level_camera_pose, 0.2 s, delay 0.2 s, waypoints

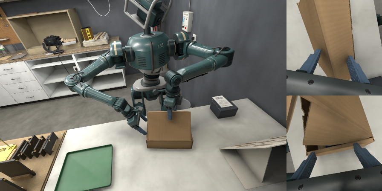R -50 623 511, 56 83 -4, -9 0 -100, 89. L 105 516 499, 2 100 -4, 48 3 88, 63. Base. Camera 711, -6 61 79, 100 10 0
R488656378556583496491500400089 L526629375502600496548503588063 B500500500

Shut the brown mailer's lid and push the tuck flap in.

R487659378553584495492499400090 L527632375502600491549507587063 B499500500
